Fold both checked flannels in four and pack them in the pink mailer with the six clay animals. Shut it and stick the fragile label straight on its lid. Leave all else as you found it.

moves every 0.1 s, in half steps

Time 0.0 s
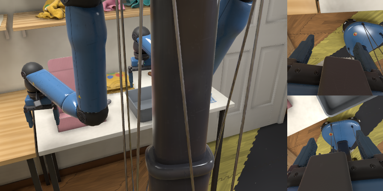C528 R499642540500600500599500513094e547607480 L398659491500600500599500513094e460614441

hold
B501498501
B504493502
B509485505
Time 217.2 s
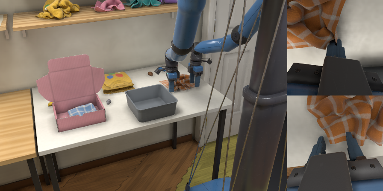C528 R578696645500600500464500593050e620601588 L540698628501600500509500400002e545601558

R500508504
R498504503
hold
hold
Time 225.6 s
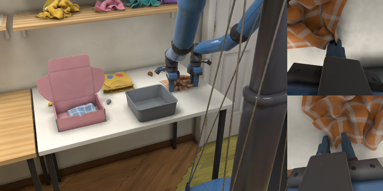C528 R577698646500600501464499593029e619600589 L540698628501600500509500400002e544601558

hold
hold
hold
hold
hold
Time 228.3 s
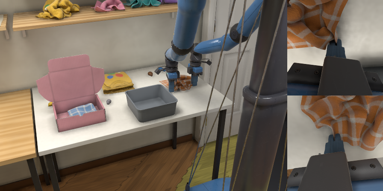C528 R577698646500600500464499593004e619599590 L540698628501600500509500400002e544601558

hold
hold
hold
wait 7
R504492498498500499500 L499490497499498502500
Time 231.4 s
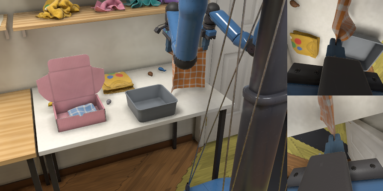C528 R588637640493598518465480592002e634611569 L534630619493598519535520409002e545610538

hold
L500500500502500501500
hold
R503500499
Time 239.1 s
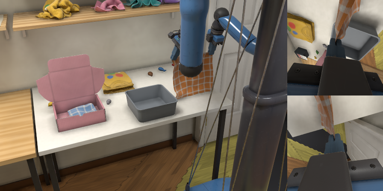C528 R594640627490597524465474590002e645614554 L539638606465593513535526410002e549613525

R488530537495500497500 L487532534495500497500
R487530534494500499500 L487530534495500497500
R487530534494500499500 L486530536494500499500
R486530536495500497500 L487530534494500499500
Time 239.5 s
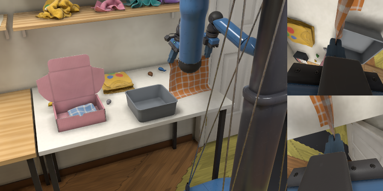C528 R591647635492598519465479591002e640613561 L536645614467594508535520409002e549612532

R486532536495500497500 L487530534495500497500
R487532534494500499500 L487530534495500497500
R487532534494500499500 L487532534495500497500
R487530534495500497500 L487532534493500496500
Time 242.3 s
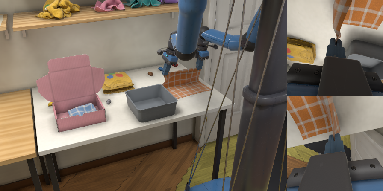C528 R585674652495599511464488592002e630608578 L530672630472596502536513408002e547606549

R514524476511498504500 L515524467513500501500
R514524476511498504500 L515524470512500500500
R514526476511500504500 L515526470512500500500
R514526476512500503500 L514528469513498501500
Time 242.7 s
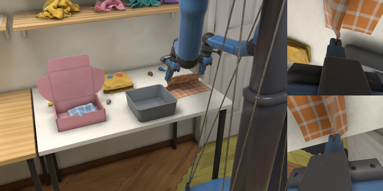C528 R588680647492598520463479591002e636611569 L534677623472595511536522409002e548610537

R514526476511498502500 L514528469513500501500
R516524477511498504500 L514526471513500501500
R516526477511498504500 L514528471513500501500
R514526476511498504500 L514528471512500500500
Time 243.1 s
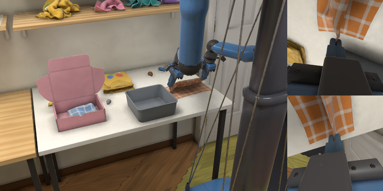C528 R591685641489595528463470588002e641613560 L537683616471593521536531412002e549613526

R513526478510500503500 L513528470512500500500
R513526478510500503500 L513530470512500500500
R513526478511498502500 L512530472512500500500
R512524479509498501500 L510526476510500499500
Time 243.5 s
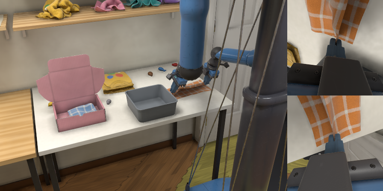C528 R594691636486593535463463585002e646614553 L540690610471591529537539415002e548614517

R510520483506500501500 L508522479508500498500
R508514486506500501500 L507518483507500500500
R506508494 L504512489
R503504499502500501500
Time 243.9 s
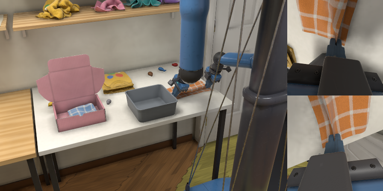C528 R595695633485591538463459583002e648614550 L542694606472590534537543418002e548614512

hold
hold
R502500501500500500510 L498500499500500500505
R502498501501500498505
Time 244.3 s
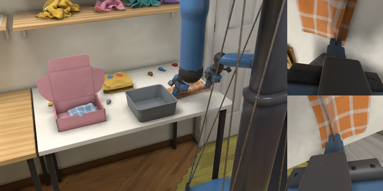C528 R595695633484591538463459583002e648614550 L542694607472590534537543418002e548614512

R500498500501500498511 L497500498500500500512
R501498498 L498498496
R503494499501500498513 L499496495498498499516
R502484492498500499500 L502488492498498496500
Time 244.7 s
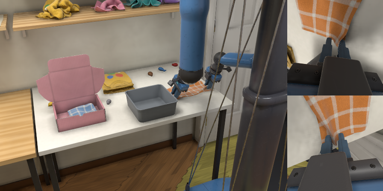C528 R596694633485591539462459583018e649614549 L542693606472590534538542418018e548614511

R506472482497500498503 L505476487496498495503
R509462480495500497500 L507464483495494493500
R511456481492500498506 L509458484496490491508
R511458490490500497500 L509462493495482488500
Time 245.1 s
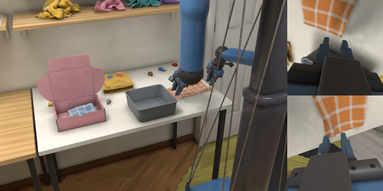C528 R598685629487593534461463585027e651614546 L544685602476593529545537419029e547614508

R512464500489502496506 L508468502495474485508
R509468508487502495500 L508472510495470485500
R509472508487500495505 L512472512496468486508
R509474508489500496500 L514474513496468486500
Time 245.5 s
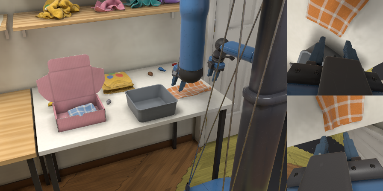C528 R600678630491596526461473588038e650614548 L546679604481596522566529431045e548614512

R509474508489502496506 L514476513496470484508
R509476508489502496500 L513480514496470484500
R508480510489502496505 L513484514496468486506
R508484510490502497500 L514488515493468489500
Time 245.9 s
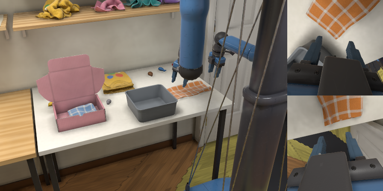C528 R602673632494598518462481590049e647614552 L549675607488598515584518449059e548614518

R506486510492500498505 L515490518492468490506
R506488510492500498500 L516490521491466492500
R506488513492502498505 L517492522490464494505
R506488513495502497500 L517492526490466494500
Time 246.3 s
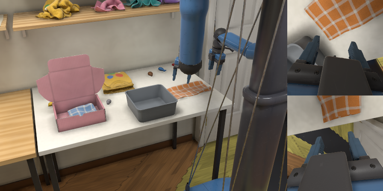C528 R603671634495599512462487592059e645614557 L552673612491599504595510472070e549612528

R505488515495502497505 L516492528490466494506
R504488516495502497500 L518492529490464494500
R504490516494500499505 L519494532489464496505
R503492518494500499500 L518494536489466496500
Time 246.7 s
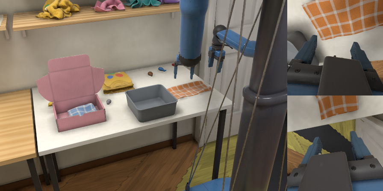C528 R604668638497600508462492592069e642613561 L556672619495600494600505498081e551609541

R503492518493502496505 L518494536488466493506
R502492520493502496500 L519496539490466494500
R502494520494502499504 L519496539490466494504
R503496518494502499500 L520496537490468494500
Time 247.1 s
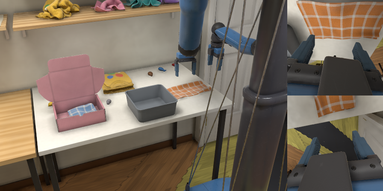C528 R605667642499600503464497593078e640612568 L561671627502599485597502524091e552602556

R502496517 L517498535491472495503
R501498514497500498500 L513498529495478497500
R501500510 L511498520497482498500
R500500504 L507498511
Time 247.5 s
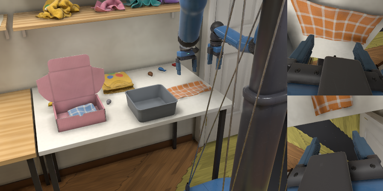C528 R605667645500600500464500593078e638611572 L563671633507598481592501539094e552595566

R500498500500500500503
hold
hold
hold
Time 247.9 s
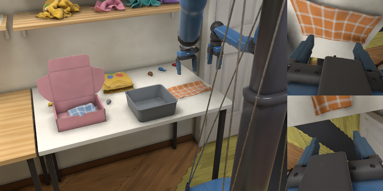C528 R605667645500600500464500593081e638611572 L564671633507598481592501539094e552595567

hold
hold
L496512507502498501500
L492528514506498501500
L489542519511498504500
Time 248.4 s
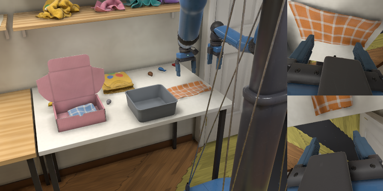C528 R605667645500600500464500593081e638611572 L562675635506599484592500540094e552594568

L488554521513498505500
L491558520513498505500
L492558518513498505500
L495552516513498505500
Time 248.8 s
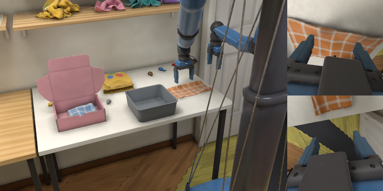C528 R605667645500600500464500593081e638611572 L560688640502600494591501541094e553588574

L498536508510498503500e505450547
L499516502504500500500e503468530
Le501488510
hold
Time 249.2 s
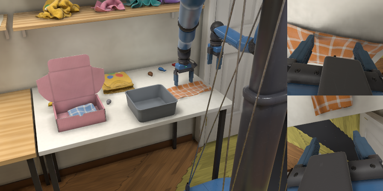C528 R605667645500600500464500593081e638611572 L560691640502600497591500542094e554581581

hold
hold
L499502497
hold
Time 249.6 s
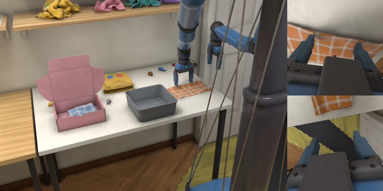C528 R605667645500600500464500593081e638611572 L560692640502600497591500542094e554581581

hold
hold
Le499514486
Le499514486
Le500504496
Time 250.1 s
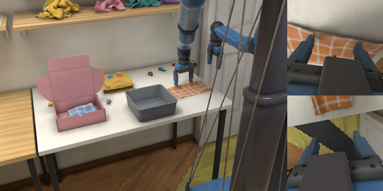C528 R605667645500600500464500593081e638611572 L560692640502600497591500542094e553583579

Le500498500
Le501500498
Le501500498
Le501500498
Le500498500
Le500498500
Le501500498
R500504500 L500504500e500504500
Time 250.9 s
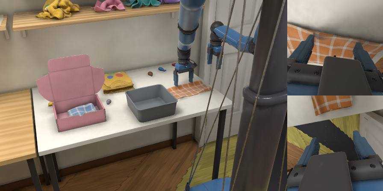C528 R605667645500600500464500593081e638611572 L560692640502600497591500542094e553583579

R500512500e500512500 L500512500e500512500
R500518500e500520500 L500520500e500520500
R500516500e500518500 L500518500e500518500
Le500508500
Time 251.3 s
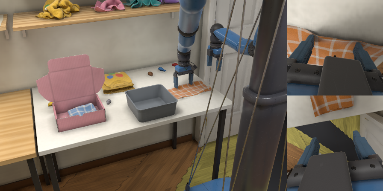C528 R605670645500600500464500593081e638614572 L560695640502600497591500542094e553587579

hold
hold
hold
hold
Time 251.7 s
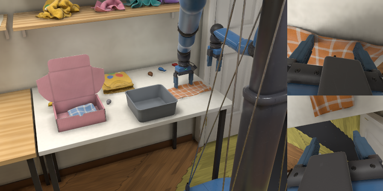C528 R605670645500600500464500593081e638614572 L560695640502600497591500542094e553587579

L501502503507500504490
L499502506513500505500
L498502503515500506500
L499502506517500507510
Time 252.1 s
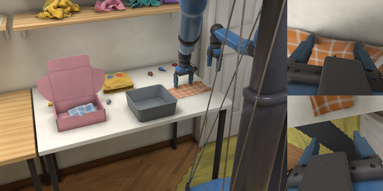C528 R605670645500600500464500593081e638614572 L560696641498600504591500542090e554596570

L500502504513500505500
hold
hold
hold
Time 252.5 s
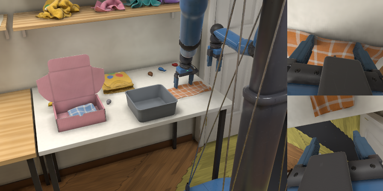C528 R605670645500600500464500593081e638614572 L560696642496599510591500542094e554599566

L500500500
hold
hold
L500500500
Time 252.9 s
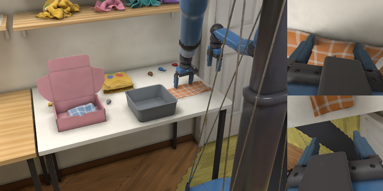C528 R605670645500600500464500593081e638614572 L560696642496599510591500542094e554599566

L500502500
L500504500
L500504500
L500502500
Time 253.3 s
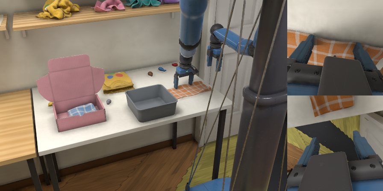C528 R605670645500600500464500593081e638614572 L560697642496599510591500542094e554599567

L500502500
L500504500500500500495
hold
L500504500
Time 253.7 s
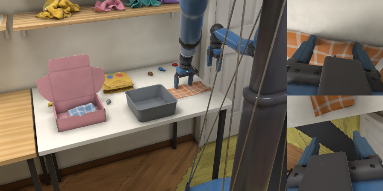C528 R605670645500600500464500593081e638614572 L560697642496599510591500542089e554598568

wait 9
L499506497
hold
hold
L500504500
hold
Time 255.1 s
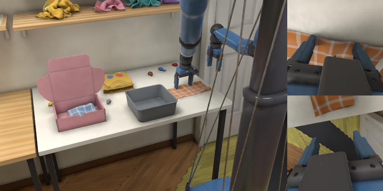C528 R605670645500600500464500593081e638614572 L560697642496599510591500542089e554597569

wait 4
L499506497
hold
hold
hold
L501504498
hold
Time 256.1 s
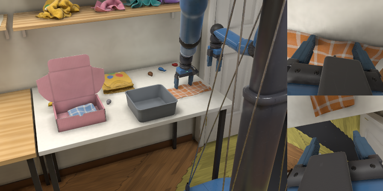C528 R605670645500600500464500593081e638614572 L560697642496599510591500542089e554597568

L498506499
hold
hold
L501504498
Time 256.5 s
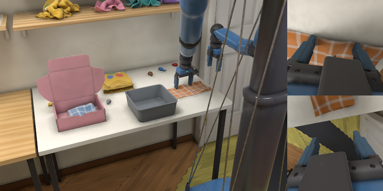C528 R605670645500600500464500593081e638614572 L560697642496599510591500542089e554597569

hold
hold
L499506497
hold
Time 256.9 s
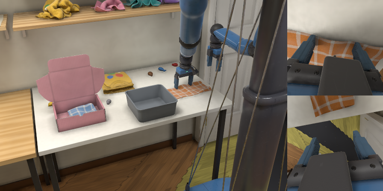C528 R605670645500600500464500593081e638614572 L560697642496599510591500542089e554597568

hold
hold
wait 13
L499504497500500500495
hold
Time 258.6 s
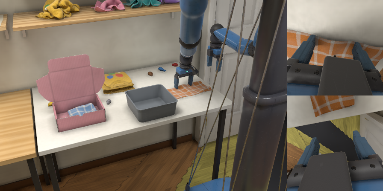C528 R605670645500600500464500593081e638614572 L560697642496599510591500542089e554597568

L500506500501500498495
hold
L499506497
L499506497500500500497
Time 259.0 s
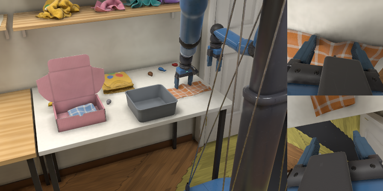C528 R605670645500600500464500593081e638614572 L559697642496599510591500542081e554597568

hold
hold
L501506498501500498497
hold
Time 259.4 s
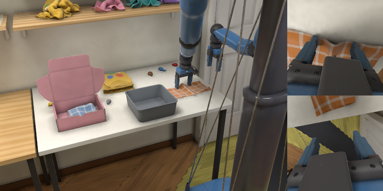C528 R605670645500600500464500593081e638614572 L560697642496599510591500542079e554597568

hold
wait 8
L499504497
hold
L501506498
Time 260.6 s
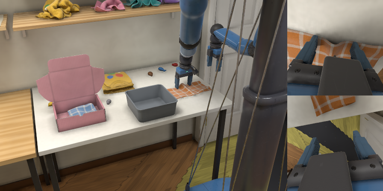C528 R605670645500600500464500593081e638614572 L559697642496599510591500542079e554598568

hold
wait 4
L499508497
hold
L501506498
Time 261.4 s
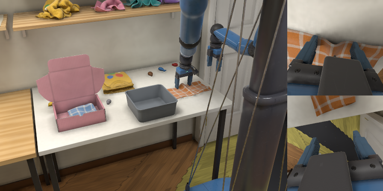C528 R605670645500600500464500593081e638614572 L560697642496599510591500542079e554597568

hold
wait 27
L499506497500500500494
hold
hold
